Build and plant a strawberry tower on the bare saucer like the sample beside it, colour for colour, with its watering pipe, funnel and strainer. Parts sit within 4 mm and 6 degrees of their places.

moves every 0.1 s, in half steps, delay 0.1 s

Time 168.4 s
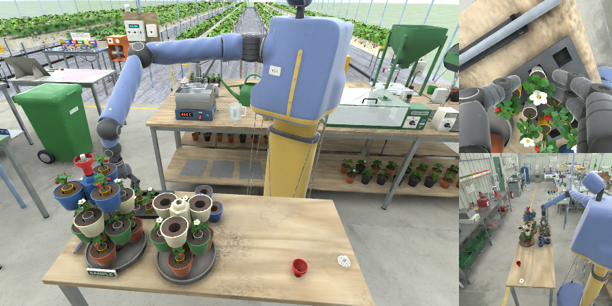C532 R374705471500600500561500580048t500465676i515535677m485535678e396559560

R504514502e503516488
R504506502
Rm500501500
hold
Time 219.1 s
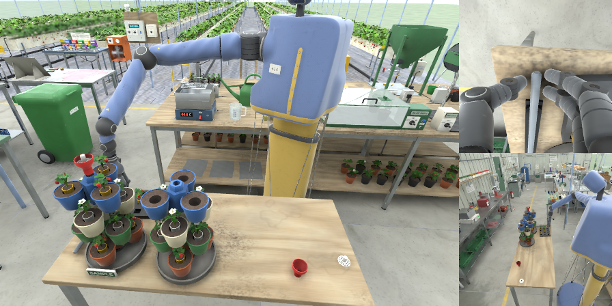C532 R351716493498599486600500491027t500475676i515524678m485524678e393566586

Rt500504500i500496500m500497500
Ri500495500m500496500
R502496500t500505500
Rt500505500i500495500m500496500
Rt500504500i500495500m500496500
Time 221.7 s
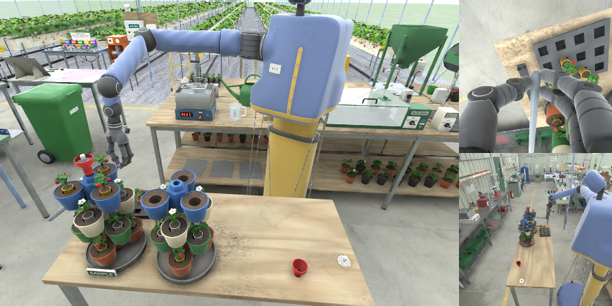C532 R372663487493599487590501456009t500484676i515516677m485516677e392543601

R566406470502536498500
R566408468502538498500e503464462
R565408466500538500500
R565408464500540500500
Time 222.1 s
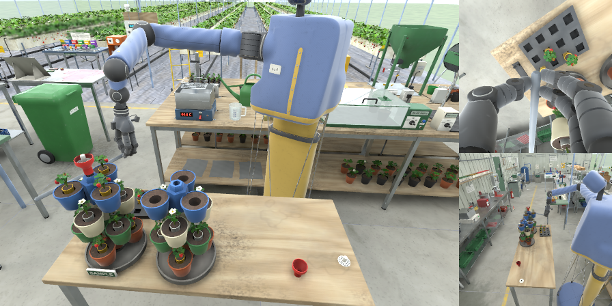C532 R385644481490599489574500433009t500484676i515516677m485516677e393536595

R563410465502540498500
R559414465502538498500e509448445
R557418465504536496500e519416438
R553420465505534490500e527398440
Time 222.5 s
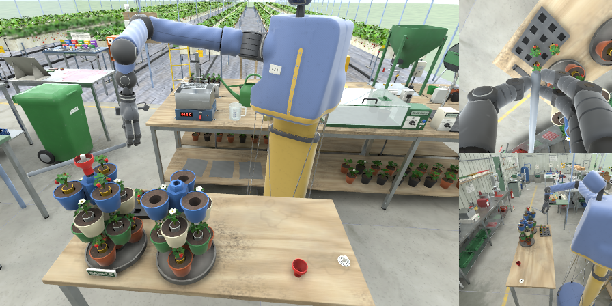C532 R396628475488599492555500417009t500484676i515516677m485516677e394528587

R549422466509534483500e535394439
R543424466508532479500e537402443
R541428466508530479500e536418451
R541432468506530477500e536426457
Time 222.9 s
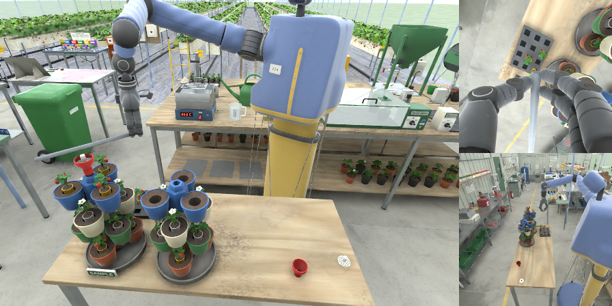C532 R408610466500600499530499405009t500484676i515516677m485516677e403501572

R539432469506530475500e529448465
R537432469504528474500e520470472
R537436469502528474500e516474479
R537436467502526472500e511484483
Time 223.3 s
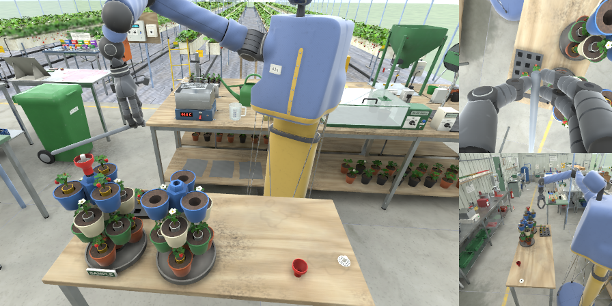C532 R416596460518598501509500400009t500484676i515516677m485516677e408491567

R537436469500526472500e501502490
R537438467498526472500e492518497
R535438467497526470500e488524503
R535440467495524470500
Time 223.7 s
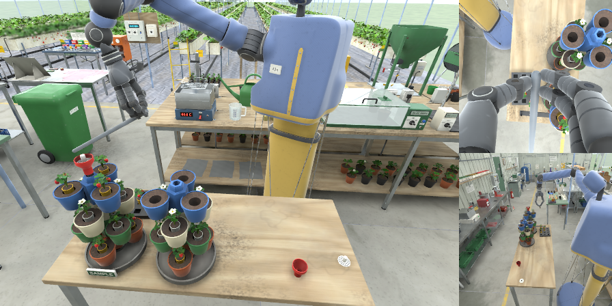C532 R424582452538593495489499401009t500484676i515516677m485516677e408492567

R535440467493524470500
R537440467491524471500
R537440465491524469500
R535440463489522469500
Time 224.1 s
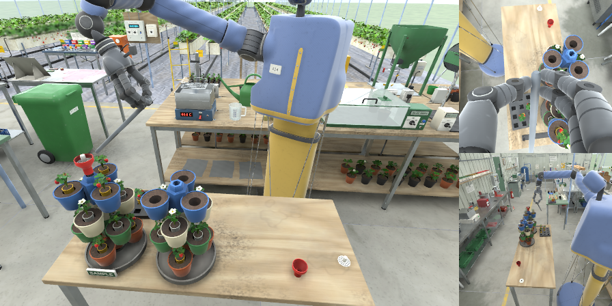C532 R431570444555582483471500404009t500484676i515516677m485516677e403501572

R535438461487522469500
R537438459485522469500
R537436459485522469500
R538434457483522469500
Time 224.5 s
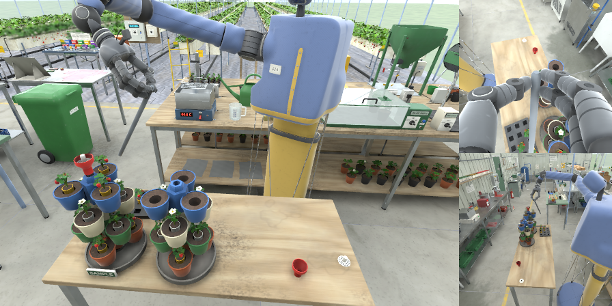C532 R438556435567566467457500410009t500484676i515516677m485516677e398515577

R540432452481520469500
R541430444479516470500
R543428438479510470500t500520491i500482493m500483493e489570485
R544426432479506470500e493562470
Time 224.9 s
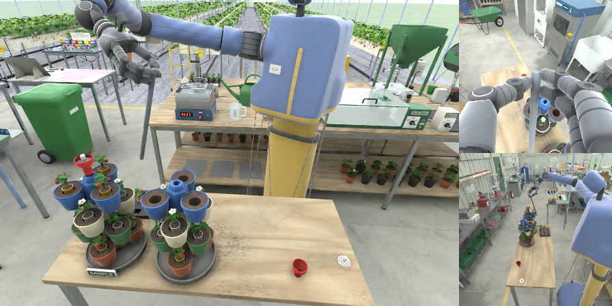C532 R445543426574549453447500416009t500484676i515516678m485516677e395527578

R544428428479502470500
R540436428480500474500e503574438
R534450431484502479500e508588423
R526476446489502485500e508584433
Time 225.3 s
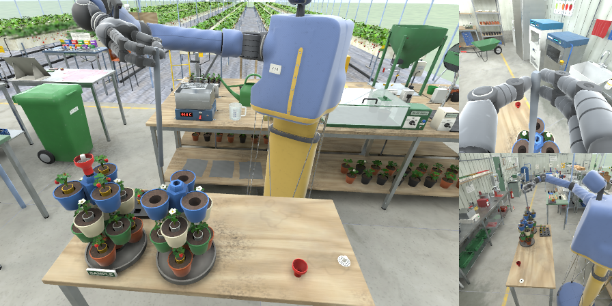C532 R453528411581527447445500416009t500484676i515516678m485516677e395538568

R519502464491502489500e506574457
R513506485e504548480
R508500497
hold
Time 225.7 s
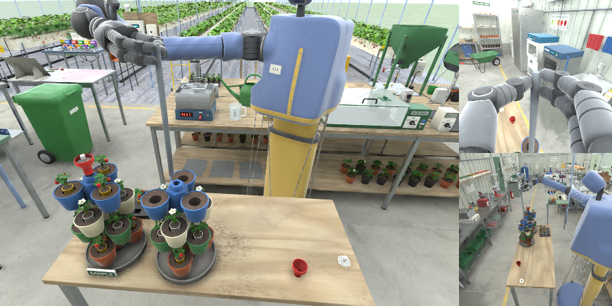C532 R456526402582517445444500417009t500484676i515516678m485516677e396552558

hold
hold
hold
R504500500
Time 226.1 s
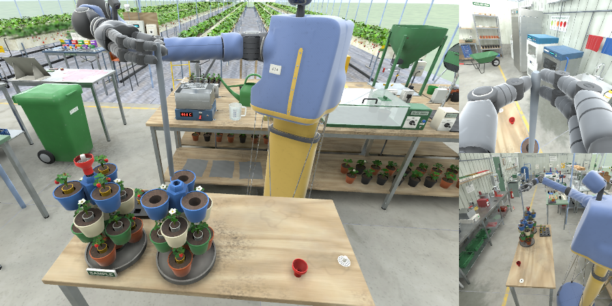C532 R457526402582517445444499417009t500484676i515516678m485516677e396552557

R506500499
hold
hold
hold
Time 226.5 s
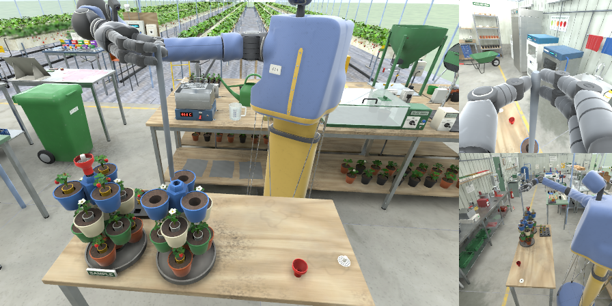C532 R457526402582517445444499417009t500484676i515516678m485516677e396552557

R506500501
R506504499500500498500
R506508499
R504508502
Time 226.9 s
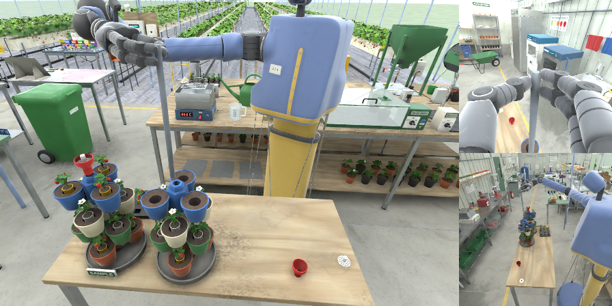C532 R457527402582516445444500417009t500484676i515516678m485516677e396554557

R504508502502500500500
R506508501
R506508501
R506508501
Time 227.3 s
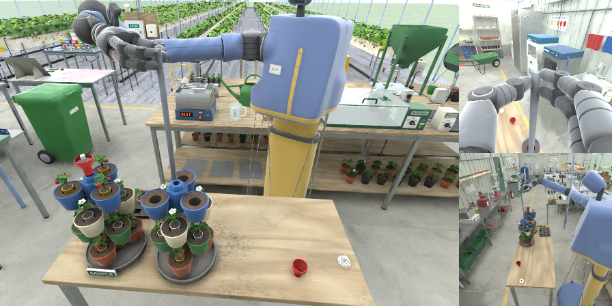C532 R457530402582516445444501417009t500484676i515516678m485516677e396555558

R504508500
R504508500
R506508501
R506508501
